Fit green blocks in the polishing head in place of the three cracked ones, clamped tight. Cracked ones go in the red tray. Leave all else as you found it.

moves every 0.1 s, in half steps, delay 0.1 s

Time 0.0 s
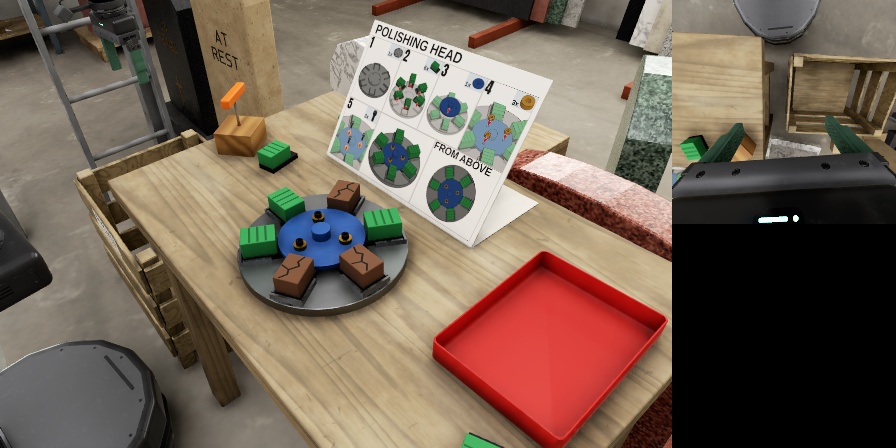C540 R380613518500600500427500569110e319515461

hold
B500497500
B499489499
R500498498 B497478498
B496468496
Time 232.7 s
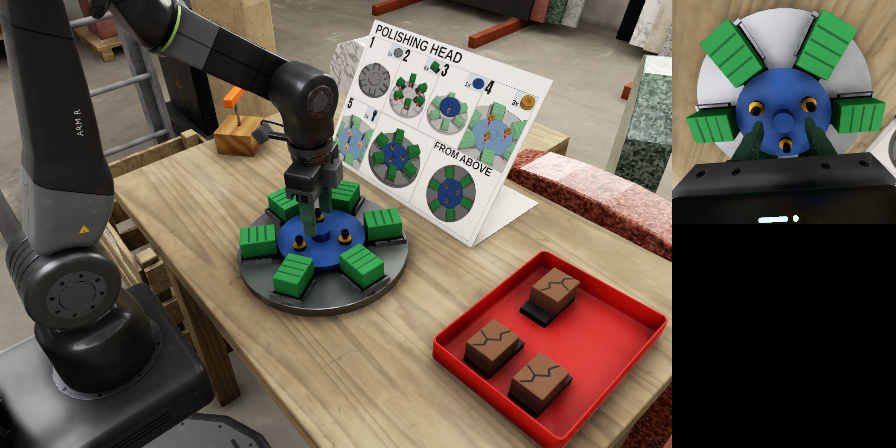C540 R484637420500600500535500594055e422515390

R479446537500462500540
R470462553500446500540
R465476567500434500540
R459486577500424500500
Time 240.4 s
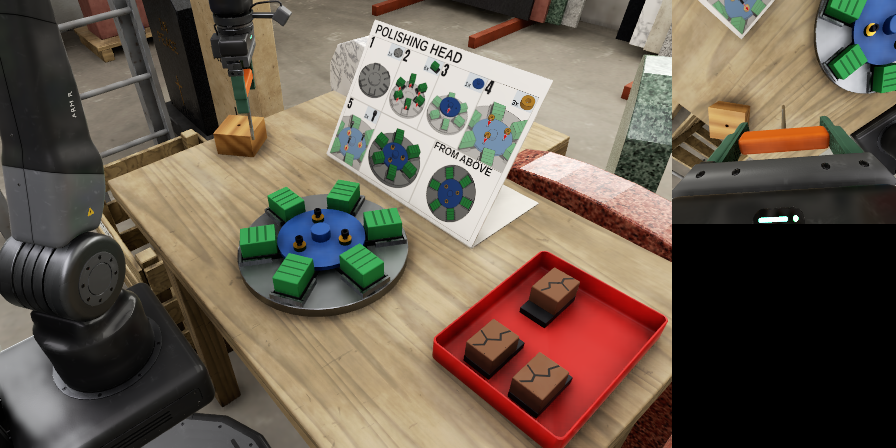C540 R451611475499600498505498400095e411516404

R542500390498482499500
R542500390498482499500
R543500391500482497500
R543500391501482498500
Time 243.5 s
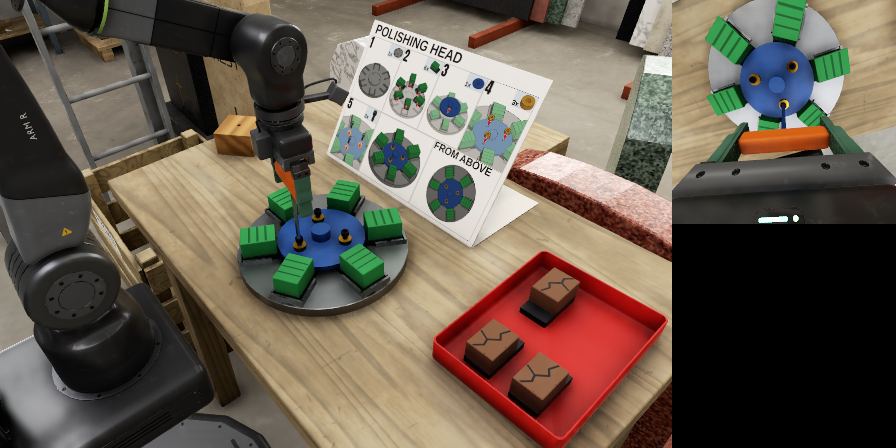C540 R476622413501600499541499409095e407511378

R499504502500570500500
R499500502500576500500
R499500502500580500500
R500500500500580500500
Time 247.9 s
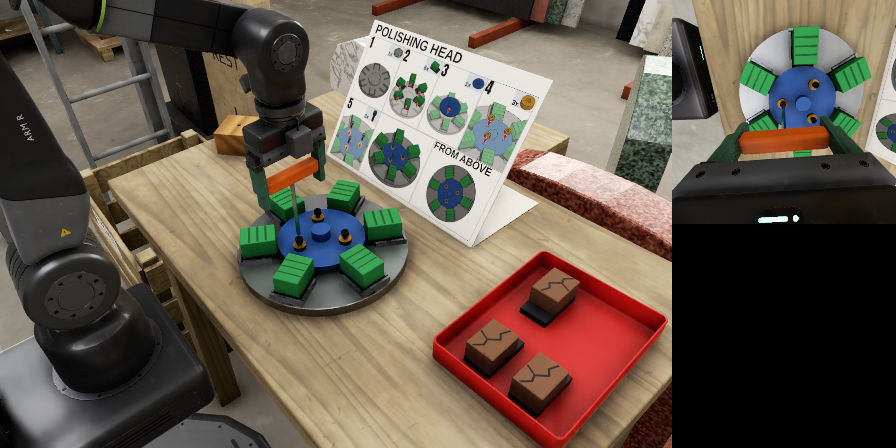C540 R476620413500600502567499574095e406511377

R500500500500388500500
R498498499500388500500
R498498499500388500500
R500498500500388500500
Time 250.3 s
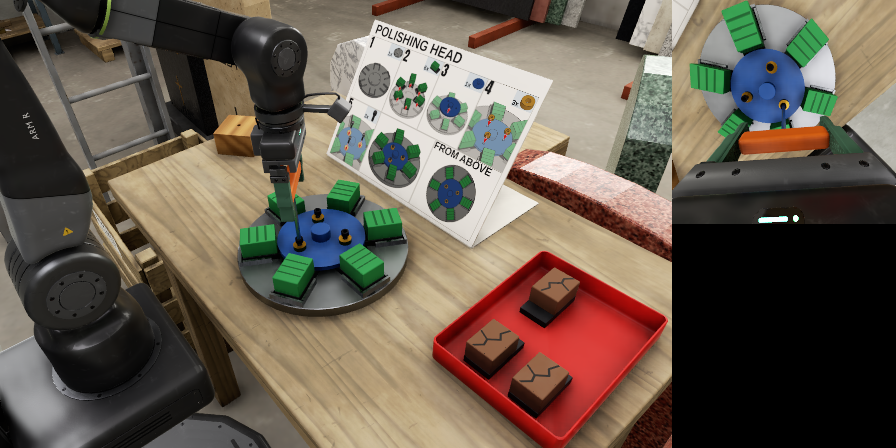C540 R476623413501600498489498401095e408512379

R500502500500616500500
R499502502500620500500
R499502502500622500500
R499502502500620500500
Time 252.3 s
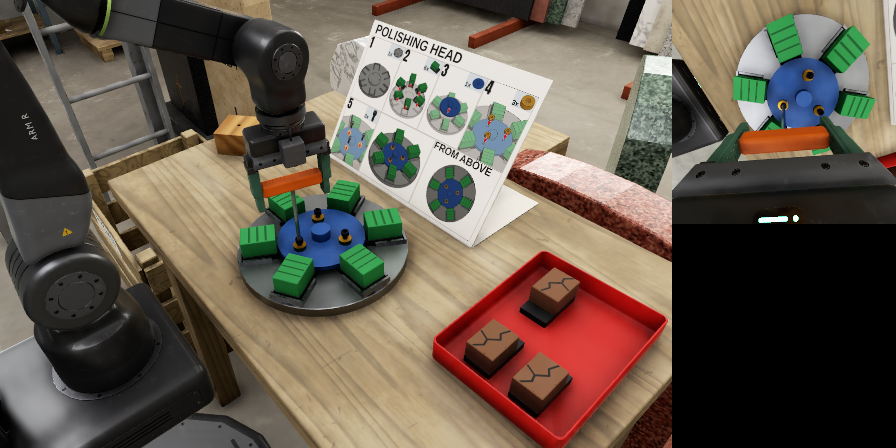C540 R476623413501600501596499528095e408512378

R498502499501620498500
R500500500500612500500
R500494500500572500500
R500486500500518500500
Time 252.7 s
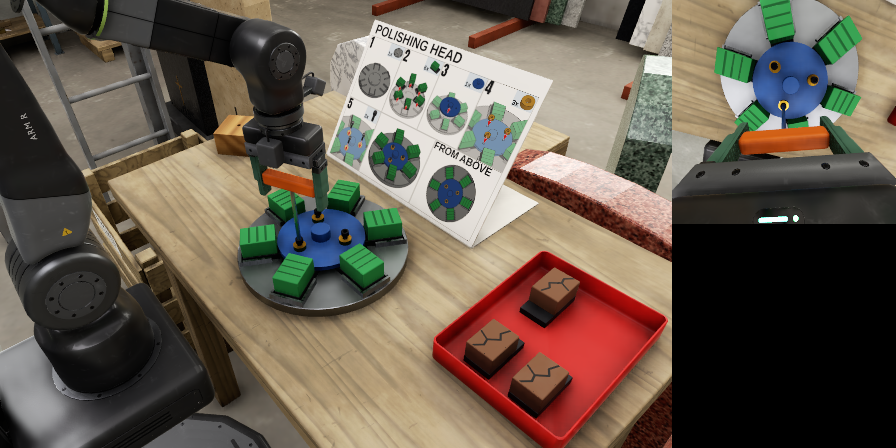C540 R476623413502600500583499444095e407512378

R498482499501456498500
R498486499501408498500
R500492500500390500500
R502498501499388502500
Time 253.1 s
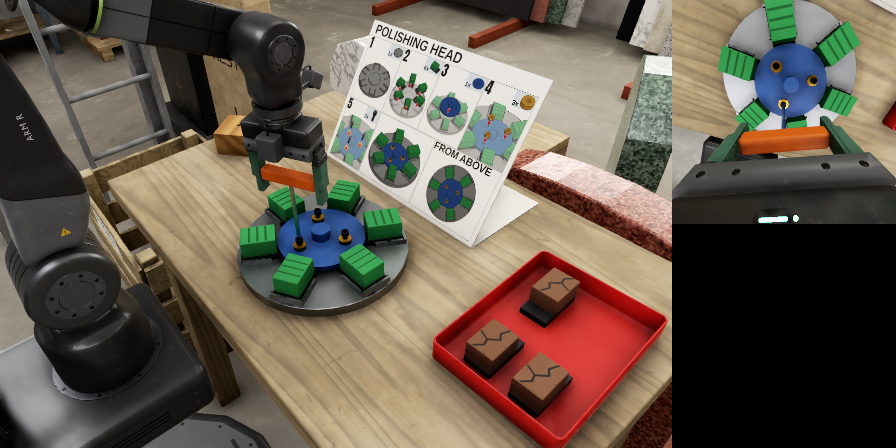C540 R476620413502600501594498466095e406511377

R500500500499386502500
R500500500500386500500
R500498500502386501500
R500498500500386500500
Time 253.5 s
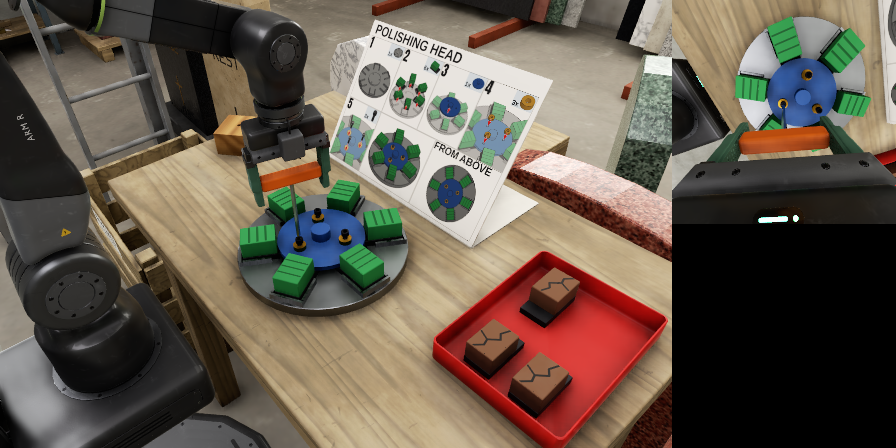C540 R476620413501600501587499548095e406511377

R500500500500386500500
R497500500500386500500
R497500500500386500500
R499498502500386500500
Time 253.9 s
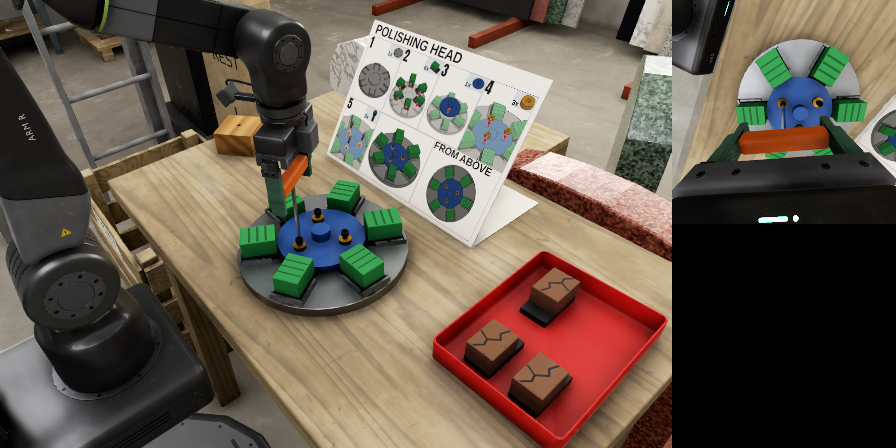C540 R476620413499600502520499598095e407511377

R500498500500386500500
R500500500500386500500
R500500500500386500500
R498498499500386500500
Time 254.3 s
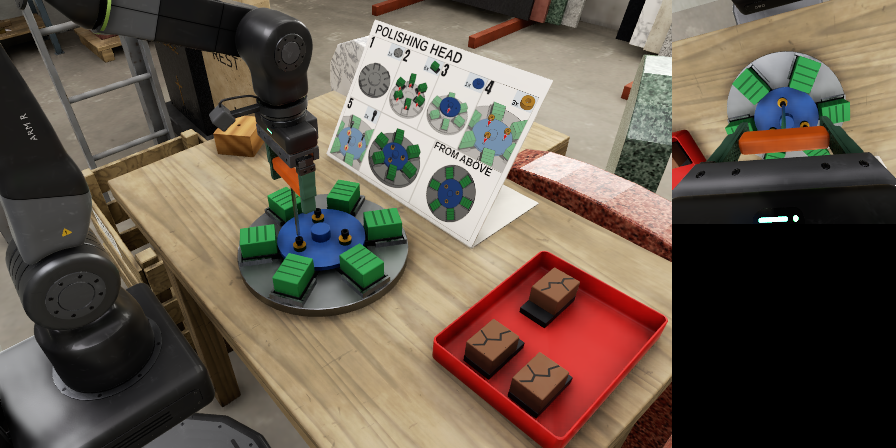C540 R476620413498600500439498579095e407512378

R498498499500386500500
R498500499500386500500
R498500499500386500500
R498500499500386500500
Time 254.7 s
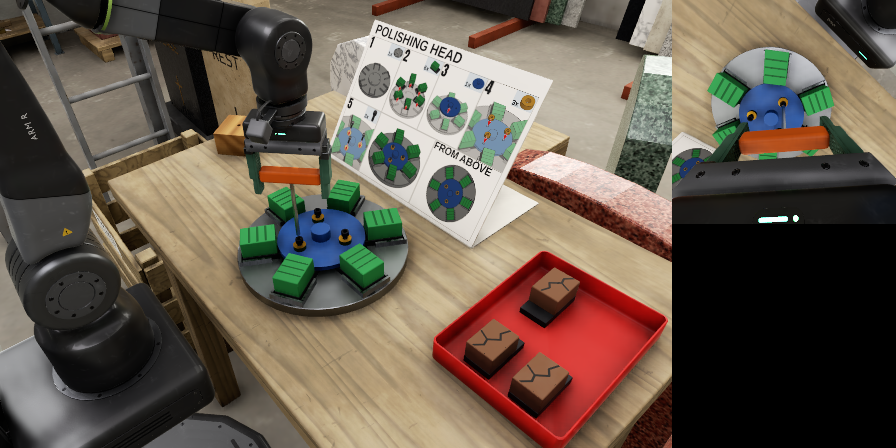C540 R476620413498600499400498506095e408512378

R500498500500386500500
R500498500501386498500
R498500499501386498500
R498504499500390500500
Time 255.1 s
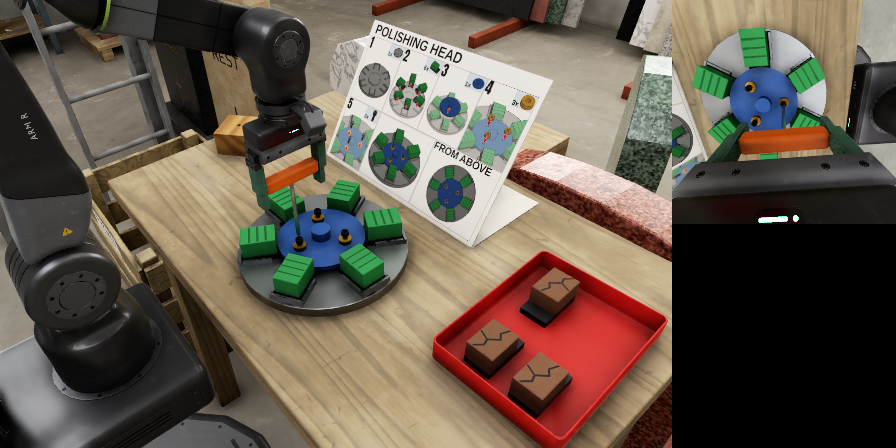C540 R476620413500600498431499428095e407511378

R500506500500418500500
R500508500500450500500
R498510499500476500500
R500512500
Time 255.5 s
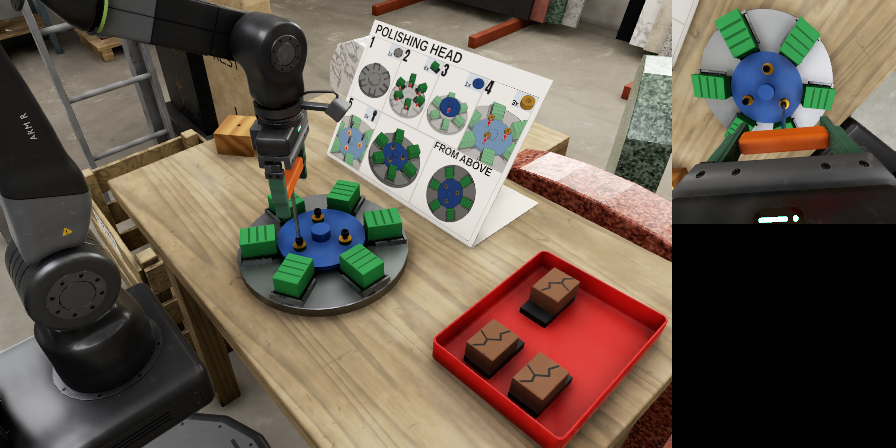C540 R476621413501600498486499401095e407511378

R500510500
R500504500500500500500
hold
hold
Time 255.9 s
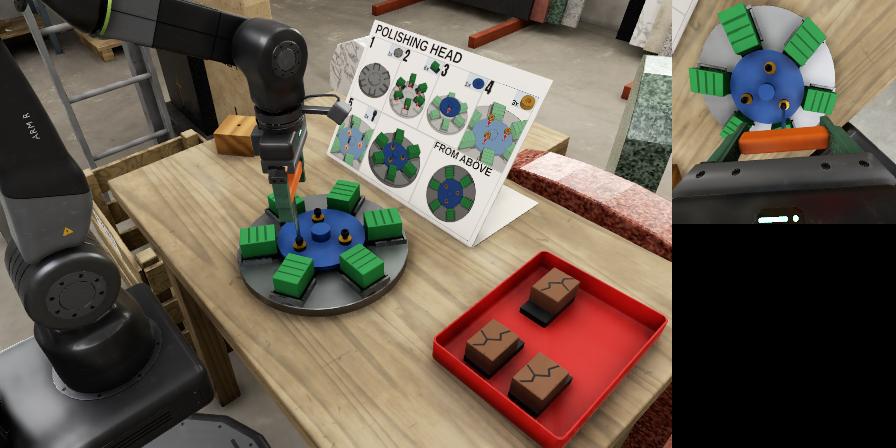C540 R476623413501600498489499401095e408512379

R498502499500550500500
R498502499500598500500
R500502500500616500500
R499502502500618500500
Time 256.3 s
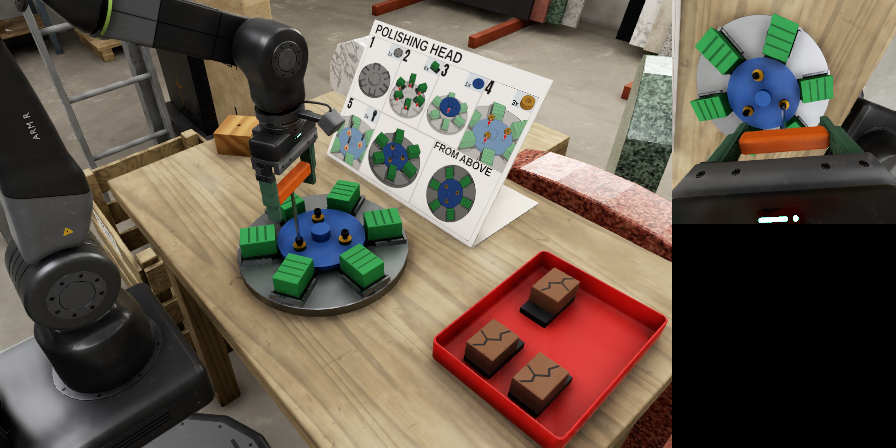C540 R476623413501600498446499416095e408512379

R499502502500618500500
R500502500500618500500
R500502500502620501500
R500502500500620500500
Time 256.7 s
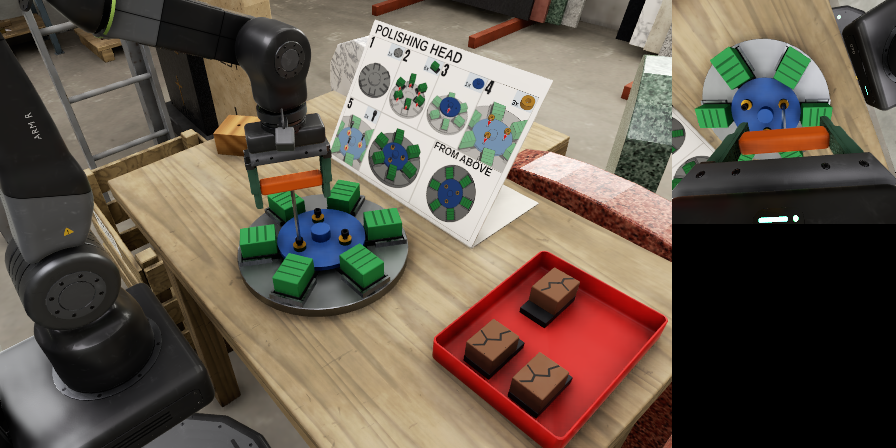C540 R476623413499600499400499499095e409512379

R500502500500618500500
R500502500500618500500
R500502500500620500500
R500502500500620500500
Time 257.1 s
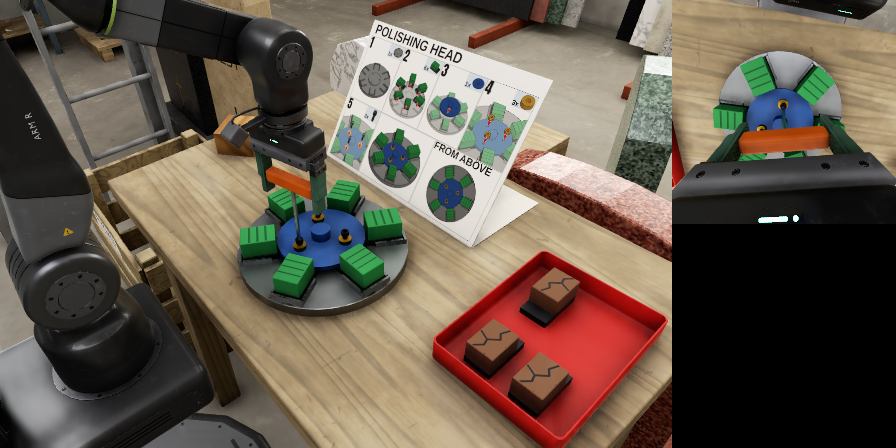C540 R476623413498600500428499569095e409512379

R500502500500618500500
R500502500500618500500
R500502500500618500500
R500502500500620500500
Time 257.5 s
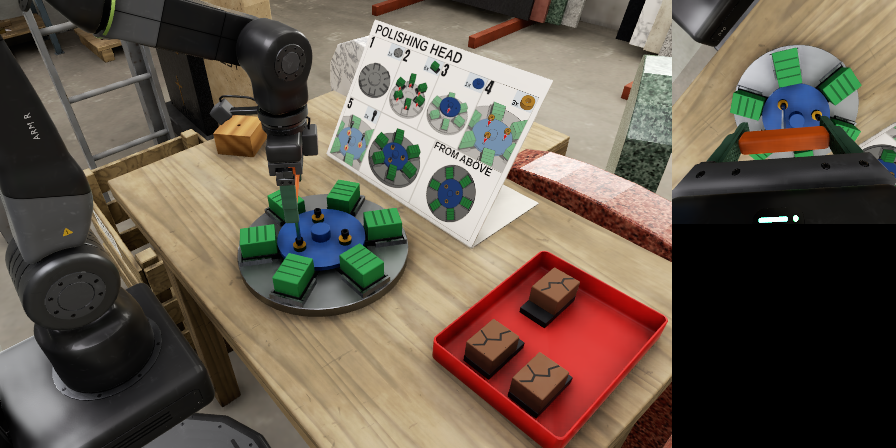C540 R476623413499600501508499600095e409512379

R500502500500620500500
R500502500501618498500
R498502499501618498500
R500502500500618500500
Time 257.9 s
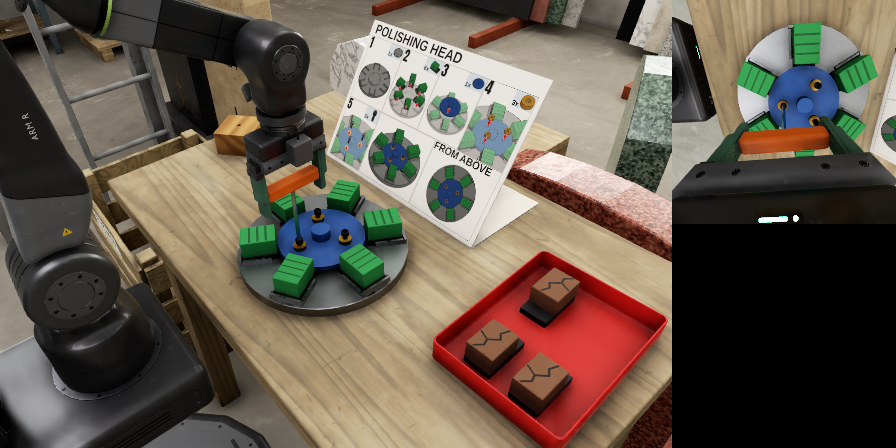C540 R476623413500600501582499557095e408512378

R500502500500618500500
R498502499500618500500
R498502499501620498500
R498500499500612500500
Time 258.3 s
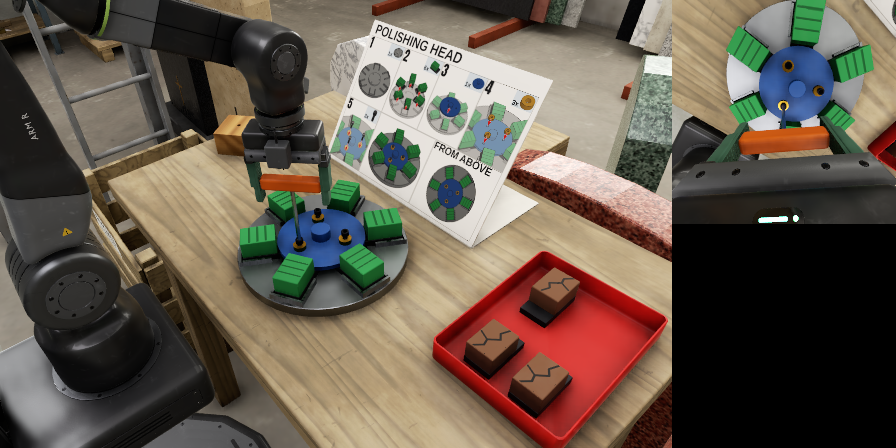C540 R476623413502600501592499462095e407512378

R500494500500570500500
R500486500500516500500
R500482500500456500500
R498486499501410498500
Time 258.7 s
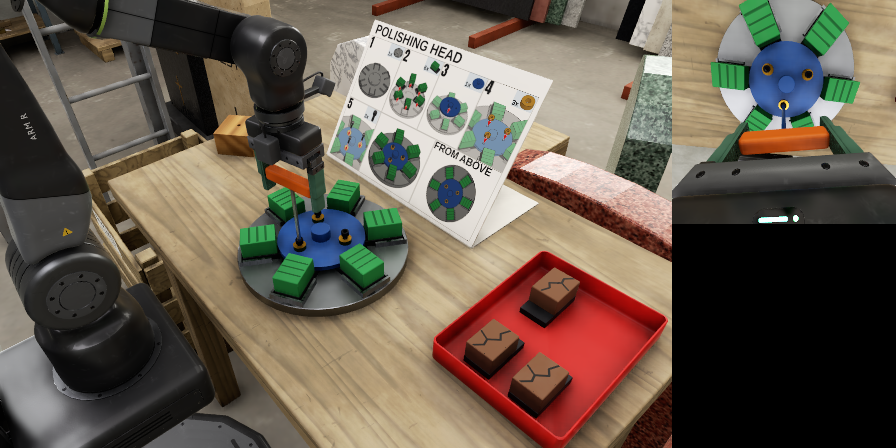C540 R476622413502600500580499441095e407512378

R500492500500390500500
R500496500500386500500
R500500500500386500500
R500500500500386500500
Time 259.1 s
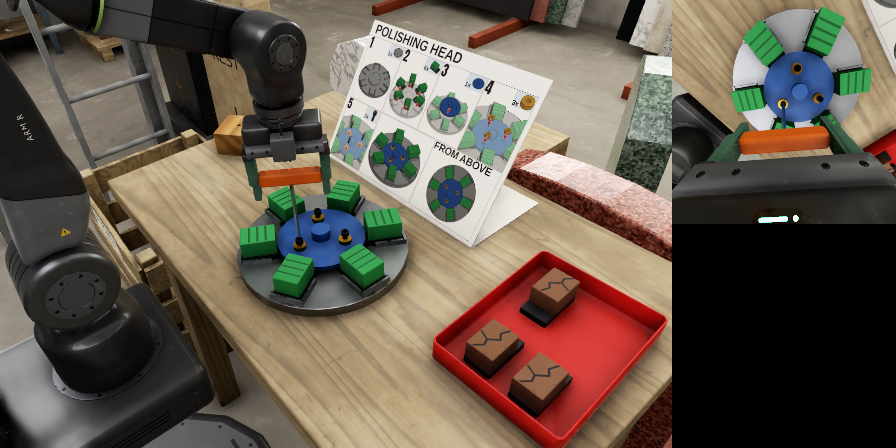C540 R476620413501600502596498529095e406511377

R500500500499386502500
R500500500499386502500
R500500500500386500500
R500498500500386500500
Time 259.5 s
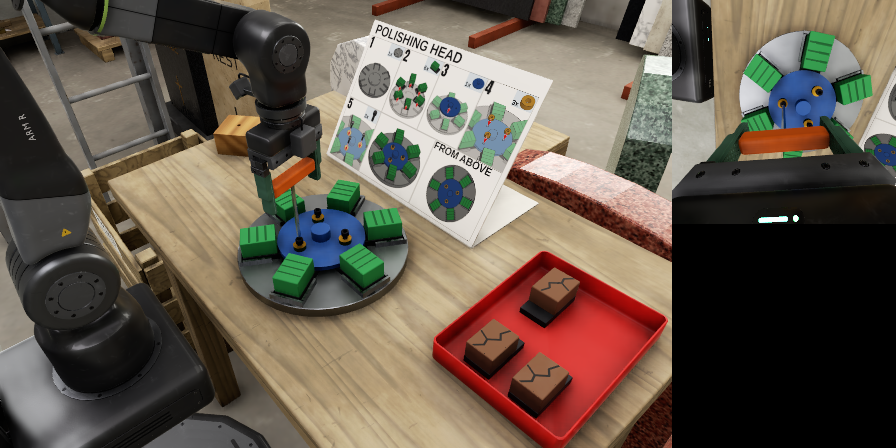C540 R476620413500600501551499586095e407511377

R497498500500386500500
R497500500500386500500
R498500499500386500500
R500498500500386500500
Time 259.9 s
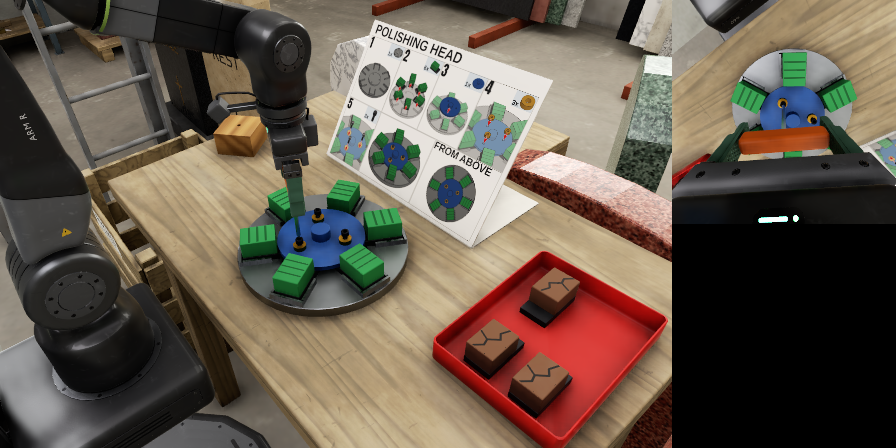C540 R476620413499600501468499595095e407511378

R500498500500386500500
R500500500500386500500
R500500500500386500500
R497498500500386500500
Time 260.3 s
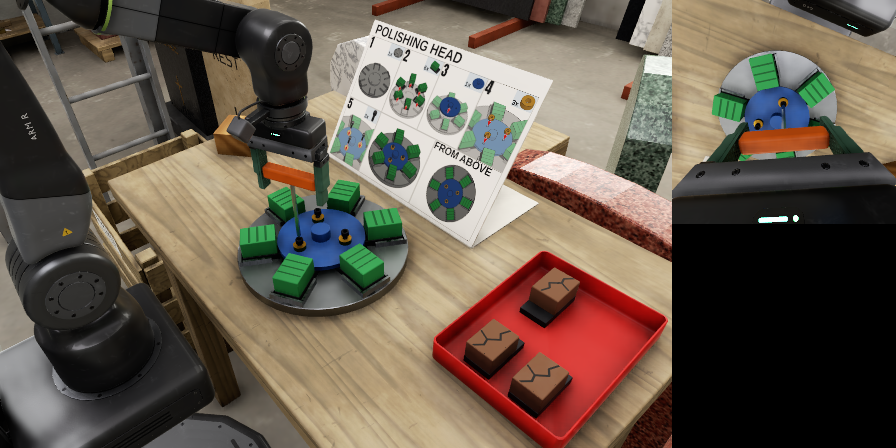C540 R476620413498600499407499537095e408512378

R497498500500386500500
R498500499500386500500
R500500497500386500500
R500500500500386500500
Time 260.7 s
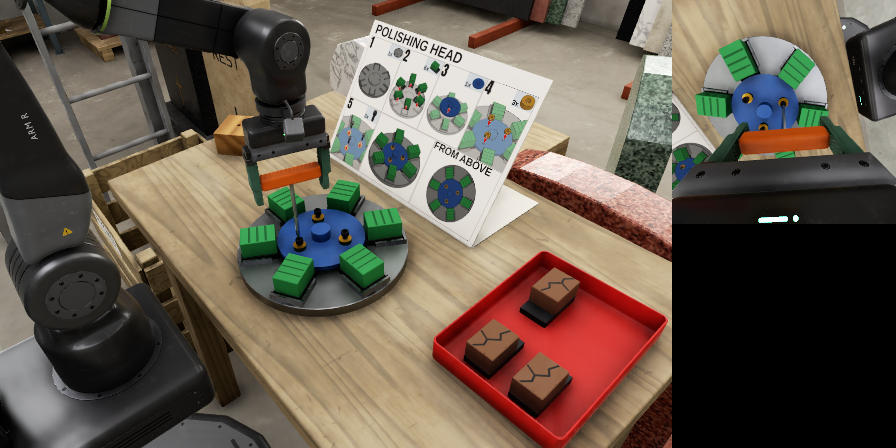C540 R476620413499600498417498445095e407512378

R500500500500386500500
R498502499500390500500
R498504499501418498500
R500508500501450498500
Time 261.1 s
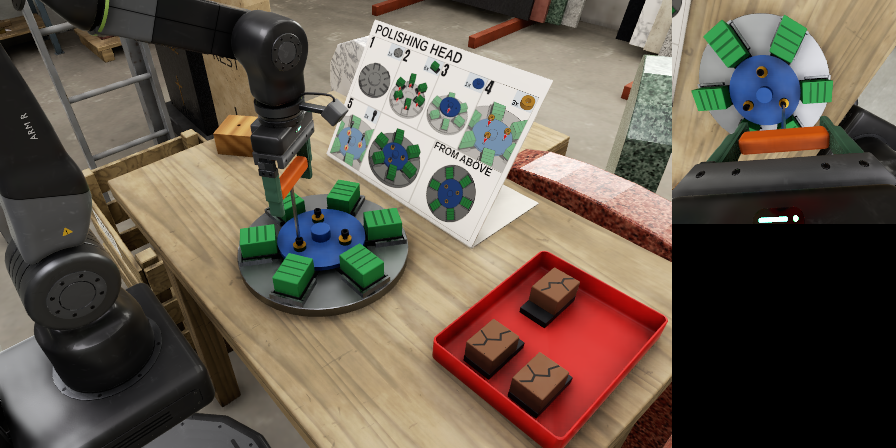C540 R476621413501600498478499402095e407511378

R500512500500476500500
R500514500
hold
R498502499
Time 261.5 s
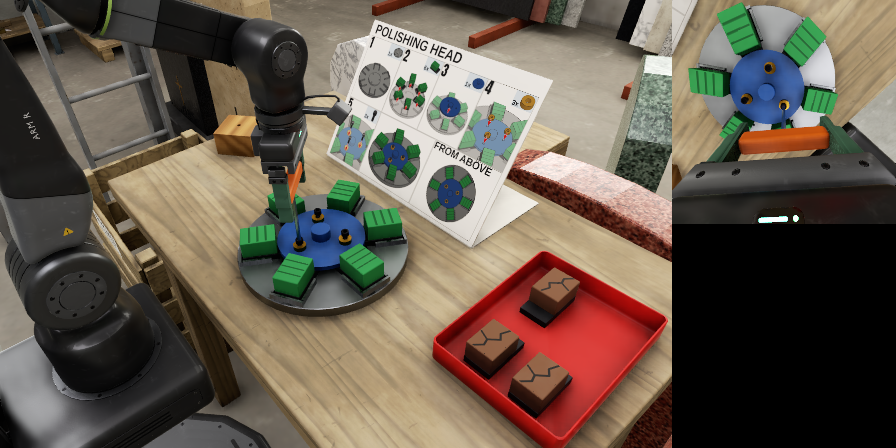C540 R476623413501600498489499401095e408512379

hold
hold
R500502500500548500500
R500502500500596500500
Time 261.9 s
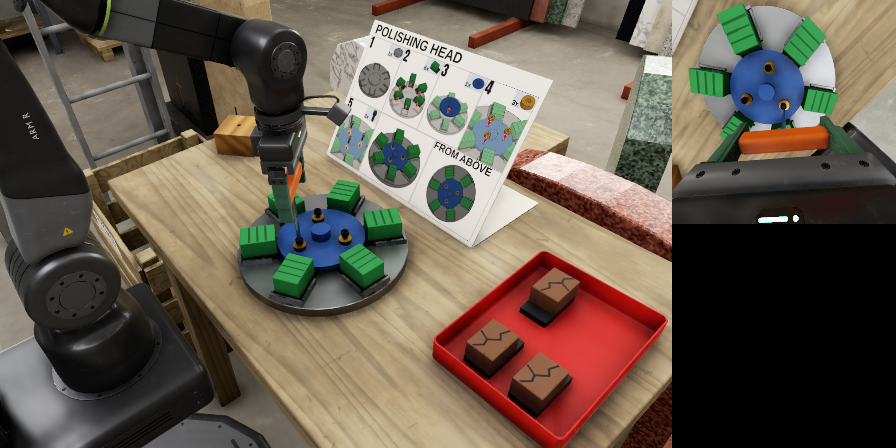C540 R476623413501600499475499403095e408512379

R500502500500616500500
R500502500500618500500
R500502500500618500500
R500502500500620500500
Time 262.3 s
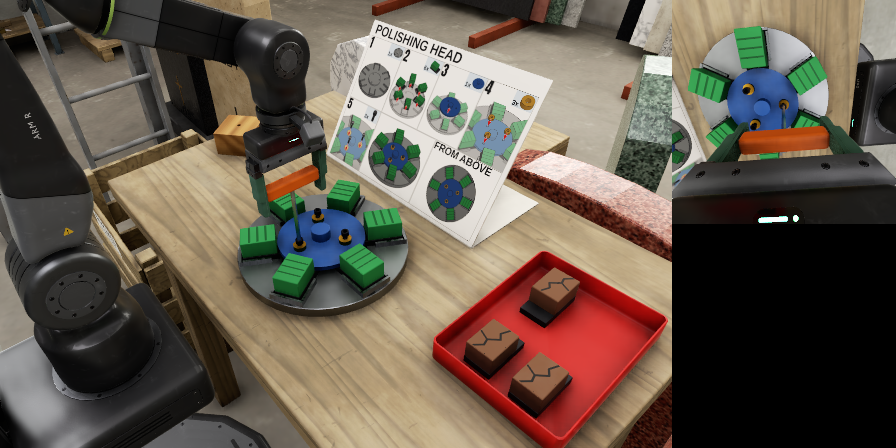C540 R476623413500600498415499447095e409512379

R500502500500620500500
R500502500500618500500
R500502500500618500500
R500502500500620500500
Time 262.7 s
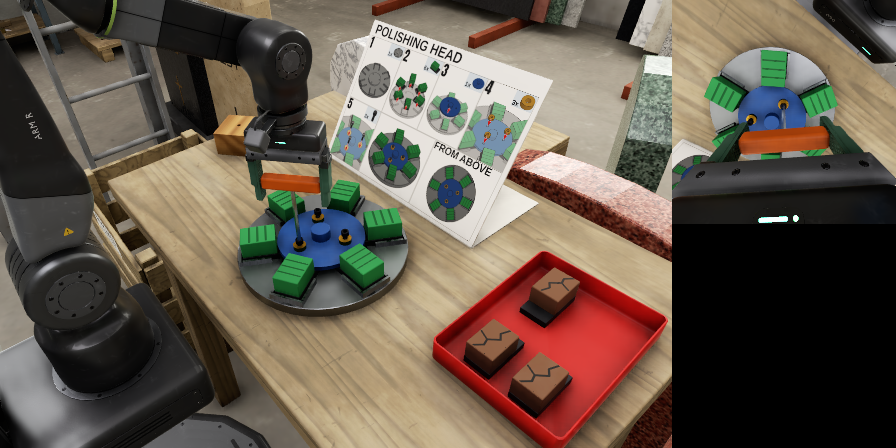C540 R476623413498600499409499542095e409512379

R500502500500620500500
R500502500500618500500
R500502500500618500500
R500502500500618500500
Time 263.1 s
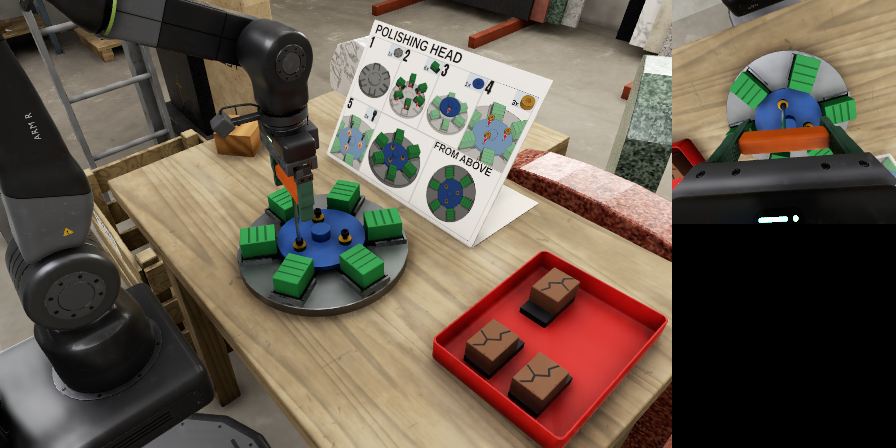C540 R476623413498600500465499594095e409512379

R500502500500618500500
R500502500500620500500
R500502500500620500500
R501502498500618500500
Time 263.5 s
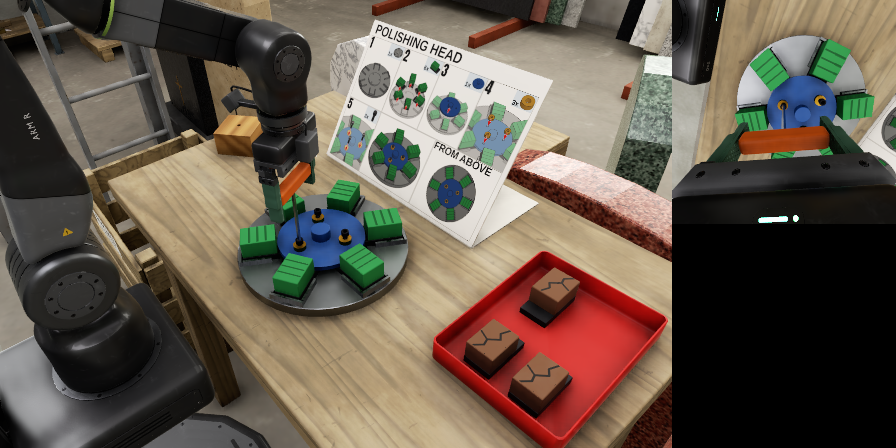C540 R476623413499600501550499586095e409512379

R501502498501618498500
R498502499501620498500
R500502500500618500500
R500502500500618500500
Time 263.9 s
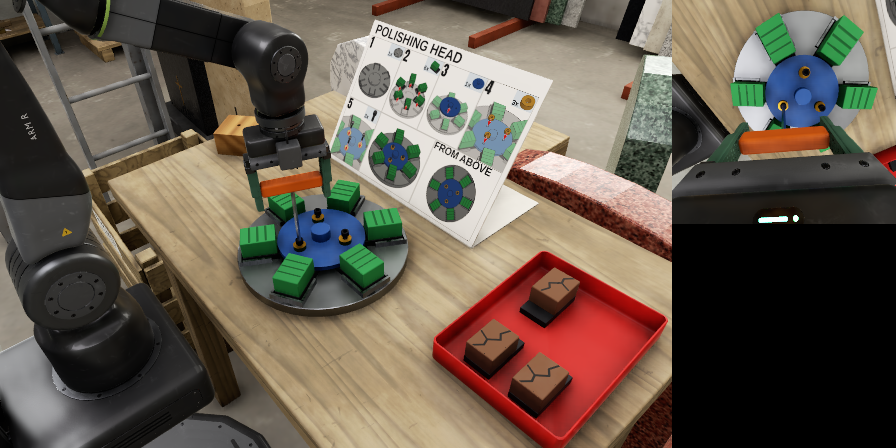C540 R476624413501600502599499516095e408512378

R500502500500618500500
R498500499500610500500
R498494499500570500500
R498486499500518500500
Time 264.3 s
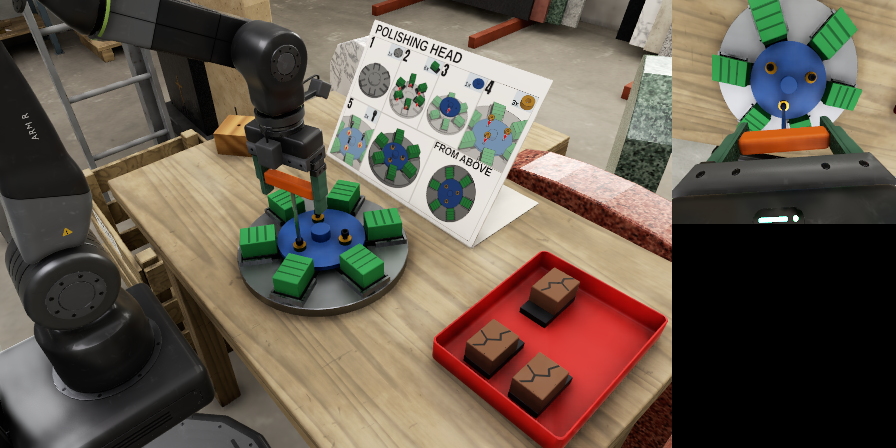C540 R476624413502600500579499439095e408512378

R500482500500458500500
R500486500500410500500
R500492500500390500500
R500496500500386500500
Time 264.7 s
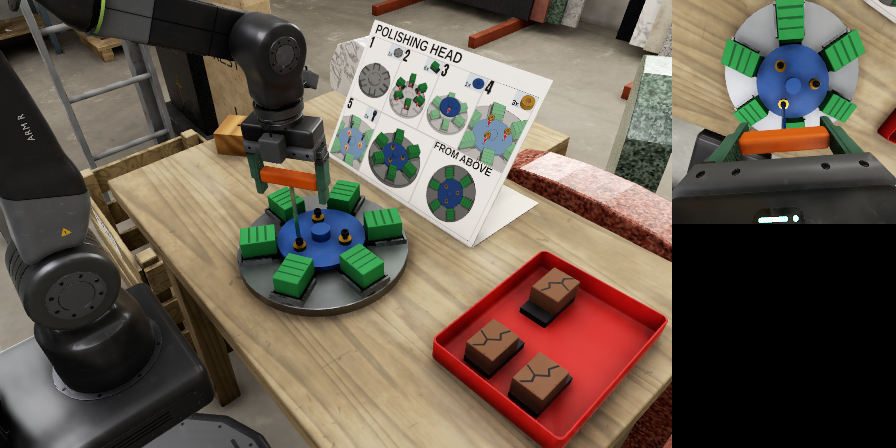C540 R476621413501600501599499486095e406511377

R500500500500386500500
R500500500500386500500
R500500500500386500500
R500498500500386500500
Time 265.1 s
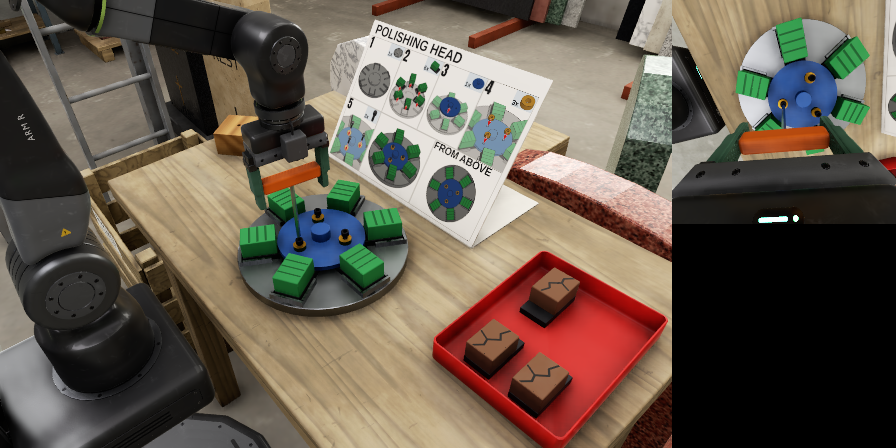C540 R476621413500600502582499557095e406511377

R500498500500386500500
R499500502500386500500
R499500502500386500500
R498498499500386500500
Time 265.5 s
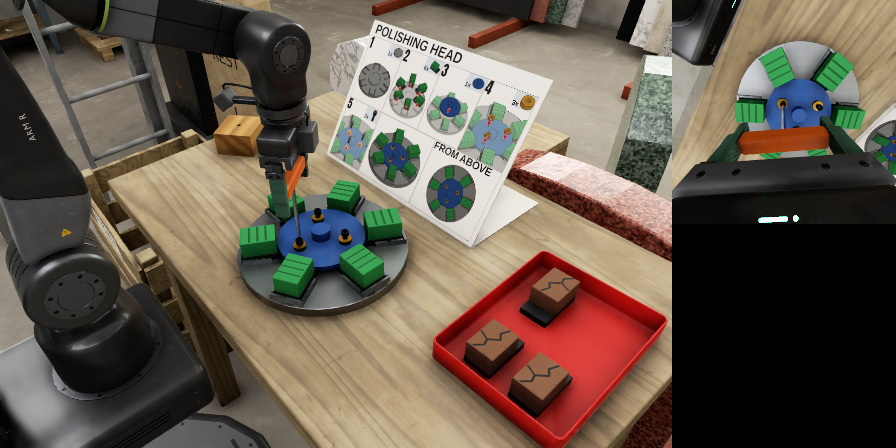C540 R476621413499600501510499599095e407511378

R498498499499386502500
R500500500500386500500
R500500500500386500500
R498500499500386500500
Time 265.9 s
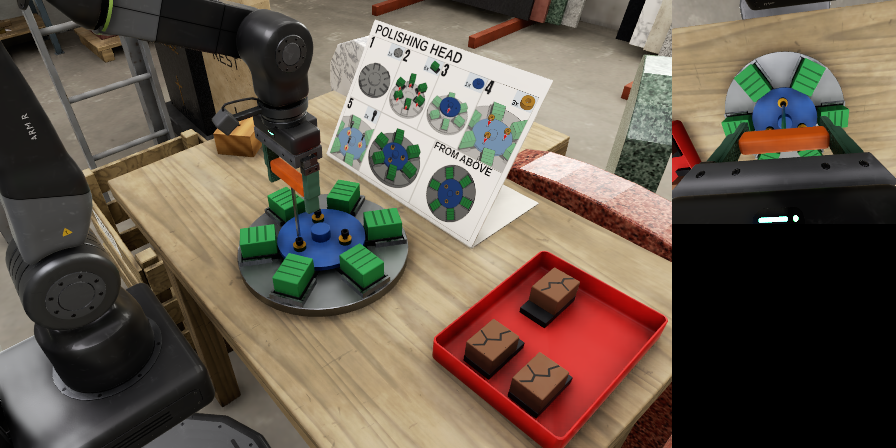C540 R476621413498600500431499572095e408512378

R497498500500386500500
R498498499500386500500
R500500500500386500500
R500500500500386500500
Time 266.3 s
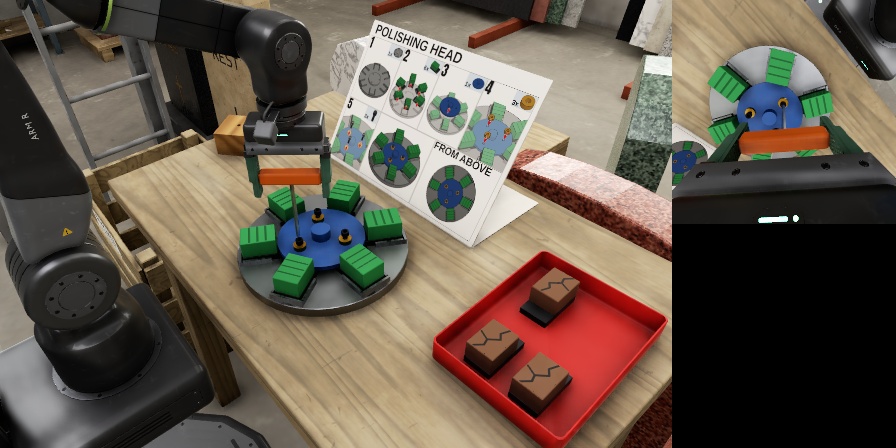C540 R476621413499600498401498484095e408512378

R498500499500386500500
R498500499501386498500
R498500499501386498500
R498502499500390500500
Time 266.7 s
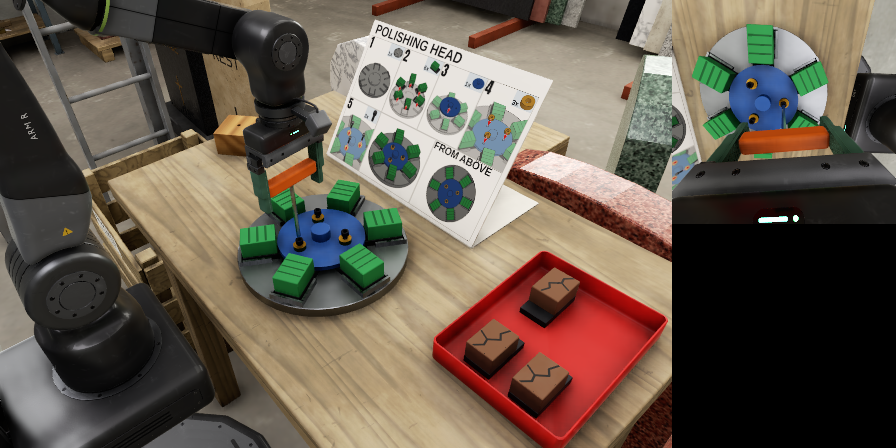C540 R476621413501600498439499421095e407511378

R500504500500418500500
R500508500500450500500
R500512500500476500500
R500514500
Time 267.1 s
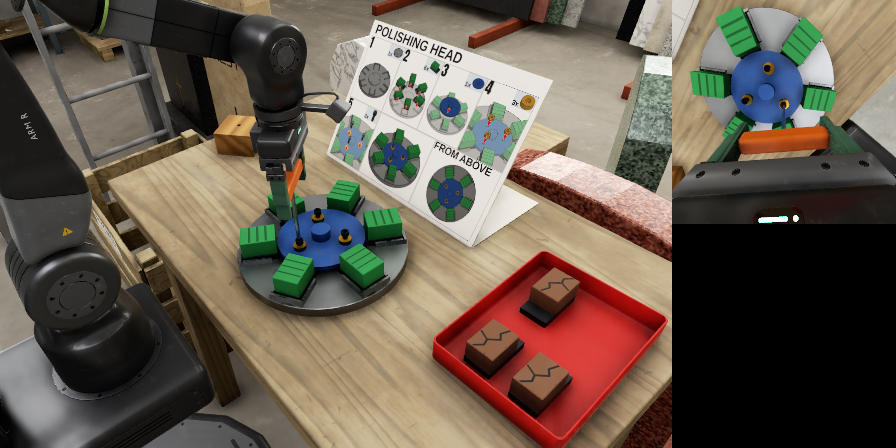C540 R476623413501600499488499401095e408512378

hold
R498502499500500500500
hold
hold
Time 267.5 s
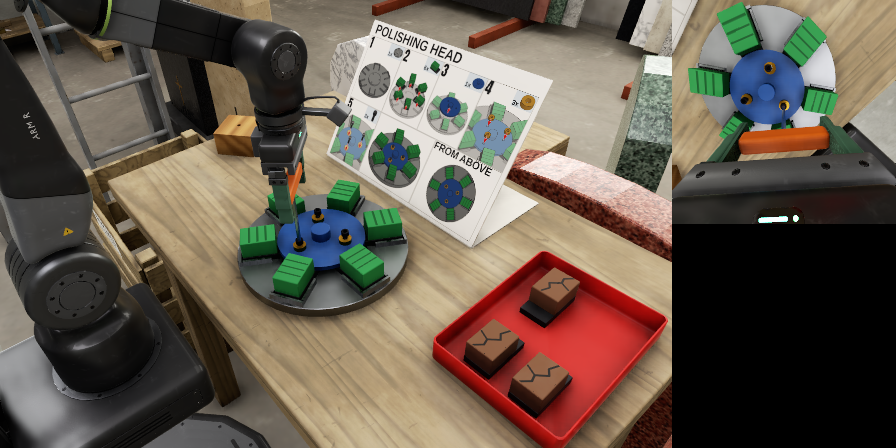C540 R476624413502600499489499401095e408512379

R500502500500548500500
R500502500500598500500
R500502500500618500500
R500502500500618500500
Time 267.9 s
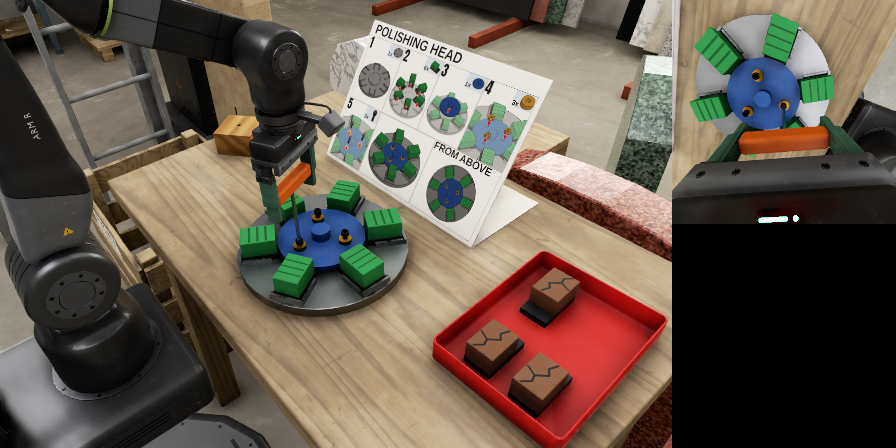C540 R476624413501600498437499422095e408512379

R500502500500618500500
R500502500500618500500
R500502500500618500500
R500502500500620500500
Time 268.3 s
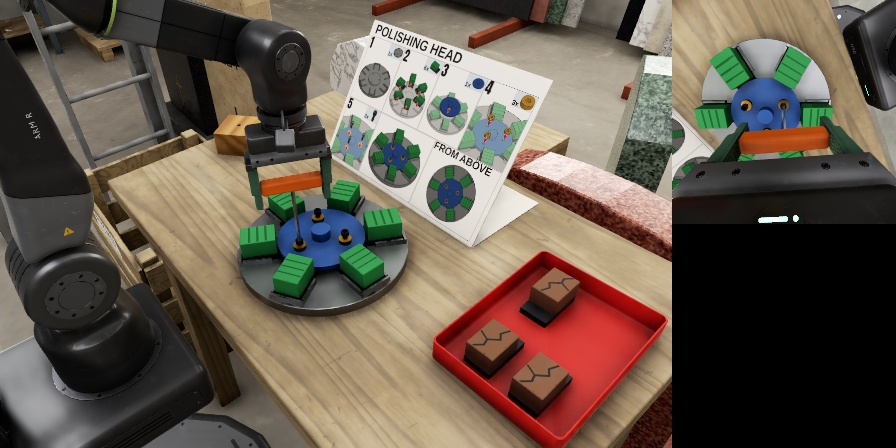C540 R476624413499600498401499488095e409512379

R500502500500620500500
R500502500500618500500
R500502500500618500500
R500502500500620500500
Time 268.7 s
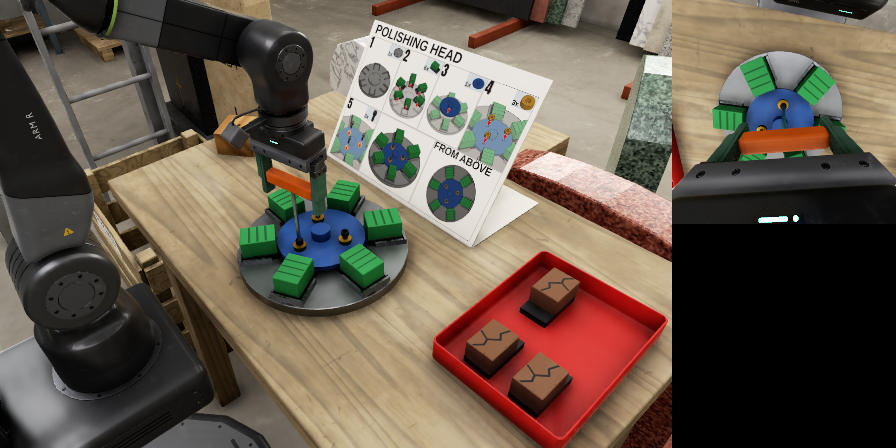C540 R476624413498600500428499569095e409512380

R500502500500620500500
R500502500500618500500
R500502500500618500500
R500502500500620500500
